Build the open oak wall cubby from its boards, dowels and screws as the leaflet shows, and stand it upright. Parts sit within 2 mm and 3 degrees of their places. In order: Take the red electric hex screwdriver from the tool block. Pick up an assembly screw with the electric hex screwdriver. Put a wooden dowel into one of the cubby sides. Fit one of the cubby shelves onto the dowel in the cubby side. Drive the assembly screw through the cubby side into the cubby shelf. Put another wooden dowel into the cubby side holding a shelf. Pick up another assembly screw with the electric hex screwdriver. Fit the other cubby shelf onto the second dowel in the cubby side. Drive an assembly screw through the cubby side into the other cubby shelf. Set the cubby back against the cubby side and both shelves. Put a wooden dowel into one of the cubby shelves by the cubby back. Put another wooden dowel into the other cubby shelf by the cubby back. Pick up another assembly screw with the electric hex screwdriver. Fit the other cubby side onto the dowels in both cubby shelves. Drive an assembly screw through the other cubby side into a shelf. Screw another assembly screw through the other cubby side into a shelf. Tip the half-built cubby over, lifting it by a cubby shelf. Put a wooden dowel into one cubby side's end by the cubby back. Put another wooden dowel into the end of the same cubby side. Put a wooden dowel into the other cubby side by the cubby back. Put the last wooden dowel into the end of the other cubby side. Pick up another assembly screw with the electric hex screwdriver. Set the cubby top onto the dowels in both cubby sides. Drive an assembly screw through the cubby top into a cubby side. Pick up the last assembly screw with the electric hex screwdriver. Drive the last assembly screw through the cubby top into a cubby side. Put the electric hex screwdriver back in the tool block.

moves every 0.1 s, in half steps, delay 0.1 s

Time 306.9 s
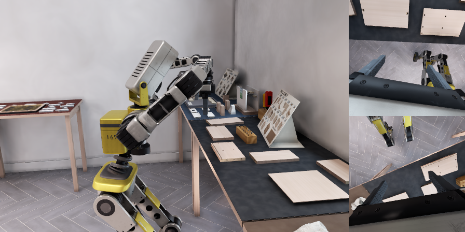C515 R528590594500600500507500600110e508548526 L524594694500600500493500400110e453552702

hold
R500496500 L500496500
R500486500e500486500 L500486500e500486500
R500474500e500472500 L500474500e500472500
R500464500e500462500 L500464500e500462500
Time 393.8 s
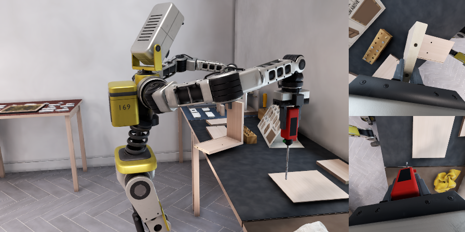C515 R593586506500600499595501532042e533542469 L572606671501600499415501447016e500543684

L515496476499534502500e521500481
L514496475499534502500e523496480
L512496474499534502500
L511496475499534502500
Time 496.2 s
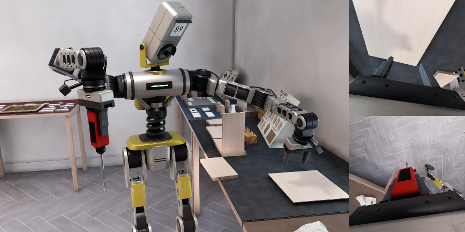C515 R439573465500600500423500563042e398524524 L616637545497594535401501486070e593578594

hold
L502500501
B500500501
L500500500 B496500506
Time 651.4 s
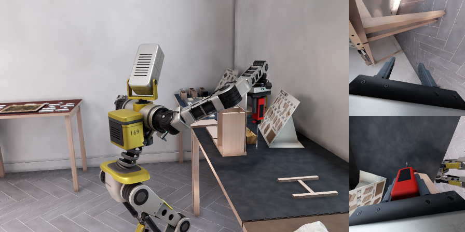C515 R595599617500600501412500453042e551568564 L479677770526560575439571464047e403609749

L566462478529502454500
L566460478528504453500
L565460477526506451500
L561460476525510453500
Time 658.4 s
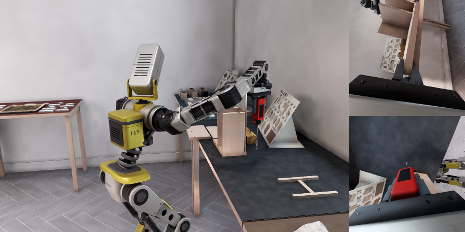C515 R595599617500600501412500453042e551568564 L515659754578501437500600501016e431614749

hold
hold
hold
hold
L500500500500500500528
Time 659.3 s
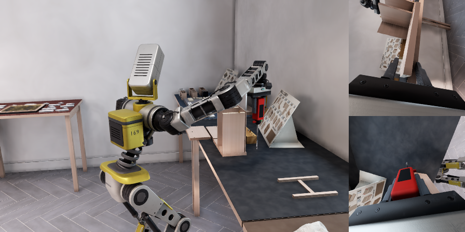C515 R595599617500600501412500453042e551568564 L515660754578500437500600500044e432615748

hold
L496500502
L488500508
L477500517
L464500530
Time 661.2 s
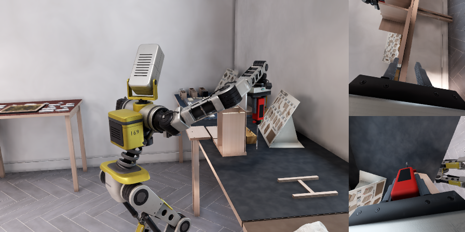C515 R595599617500600501412500453042e551568564 L497667758586499449502600501044e416615749

L492526411501472496500
L497524408501472498500
L500522408500472500500
L502522409498472499500
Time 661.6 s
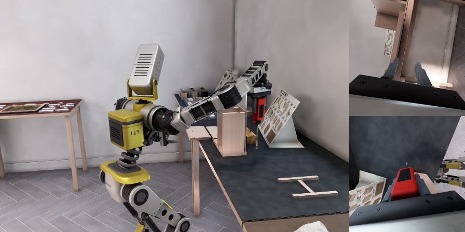C515 R595599617500600501412500453042e551568564 L495673740596498471503600503044e401615747

L503522410498470499500
L502520412497468500500
L500518421497470503500
L498518432497472503500
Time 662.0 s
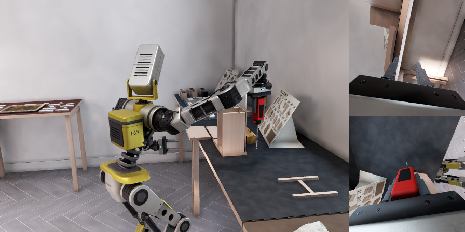C515 R595599617500600501412500453042e551568564 L495678719600497494503600502044e399624744

L496514452497478503500
L496510470499484504500
L499504486
L500500494
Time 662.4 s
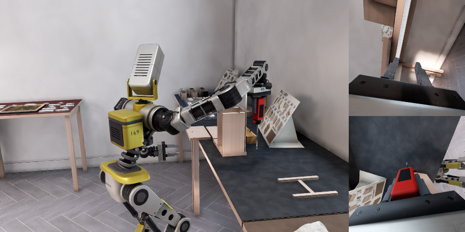C515 R595599617500600501412500453042e551568564 L495681708599500511500600500044e402633741

hold
hold
R500496500
R500488500e500488500 L500492500e506490502
R499472502e500474500 L500476500e506474502
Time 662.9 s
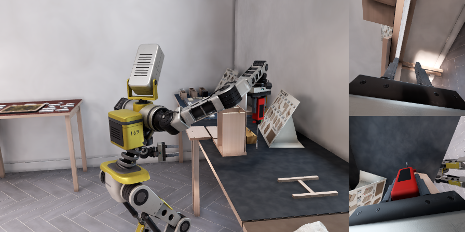C515 R595599617500600501412500453042e551568565 L495681707599501511499600500044e402634741

R499458502e499460502 L500460500e502462501
R500448500e499456504 L499450502e496456502
R500450500e500458503 L500452500e496458502
R500458500e500460500 L500460500e500462500
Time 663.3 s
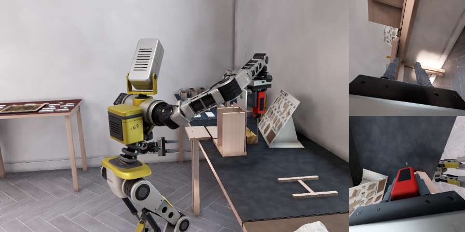C515 R595589617500600501412500453042e551560565 L495671708599501512499600500044e402626741

R500460500e500460500 L500462500e501462498
R499458502e500460500 L500460500e501462498
R499462502e501460498 L500464500e503464500
R500474500e501466496 L500476500e507470498
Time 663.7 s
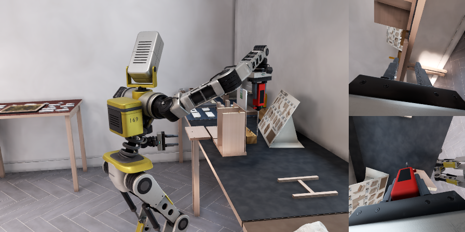C515 R595580617500600501412500453042e551551565 L495662708599500511500600500044e402617741

hold
hold
hold
hold
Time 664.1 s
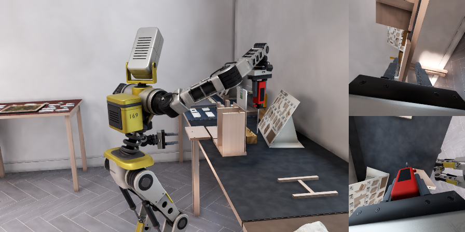C515 R595579617500600501412500453042e551547565 L495661708599500511500600500044e403613741

hold
L511498509
L524498518
L539498528
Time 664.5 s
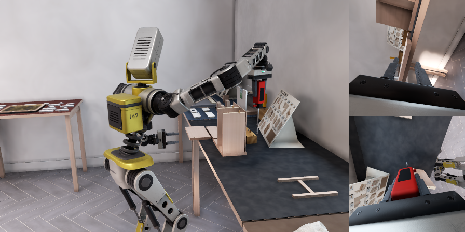C515 R595579617500600501412500453042e551547565 L496660709599500511499600500044e403613741

L549498535
L544500532
L530500523498500499500
L515498510
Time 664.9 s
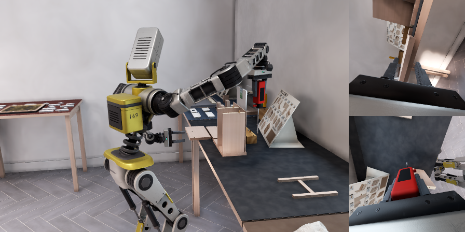C515 R595579617500600501412500453042e551547565 L506660716599500511500600500044e407613742

L503498503
hold
hold
L517502502
L537502503503502500500e530504502
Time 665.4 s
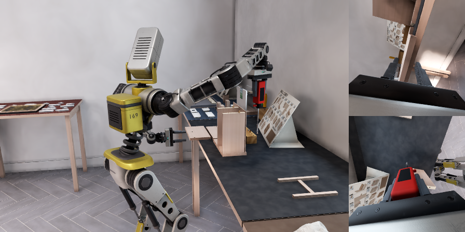C515 R595579617500600501412500453042e551547565 L507660716599500511500600499044e408613742

L551500505e541506501
L556500506e541508498
L550500506e535508499
L539500504
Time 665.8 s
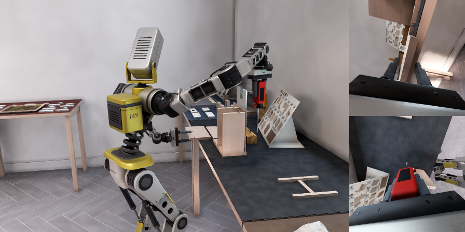C515 R595579617500600501412500453042e551547565 L517660717599499510501600501044e416615742

L520500501
hold
hold
L500500500500500500460
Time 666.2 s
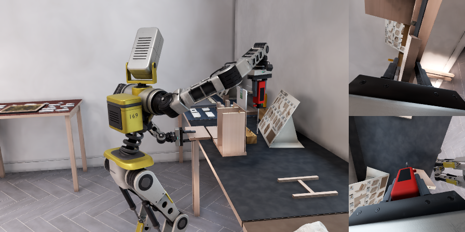C515 R595579617500600501412500453042e551547565 L523660718599500510500600501044e420616742

L500500500500500500460
L500500500500500500465
hold
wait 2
L500484500
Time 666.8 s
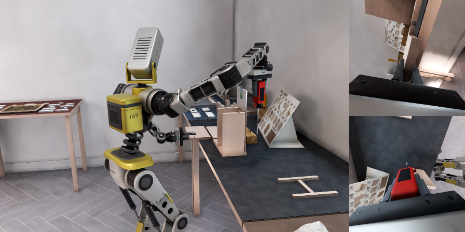C515 R595579617500600501412500453042e551547565 L523660718599500510500600500016e420616742

L501464498
L512438489498494499500
L521422476498490499500
L529412467500488497500e527488505
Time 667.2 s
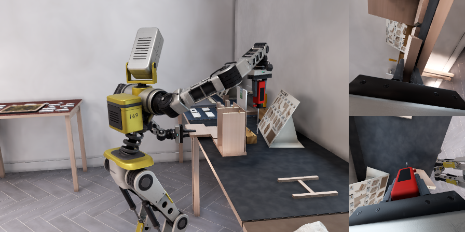C515 R595579617500600501412500453042e551547565 L523654717599501512499600499016e418613743

L533410462498488496500e543490502
L534410461497488497500e551494499
R498498499 L533410462497486497500e558496494
L533410462498486496500e566496491
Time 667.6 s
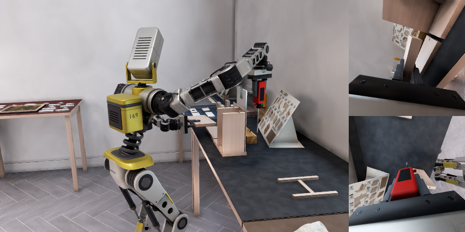C515 R595579617500600501412500453042e551547565 L530635709597501522500600496016e427611744

L533410462498488496500e573492486
L531414464498488499500e575490483
L529422467498488499500e574490479
L521440473500492497500e557490480
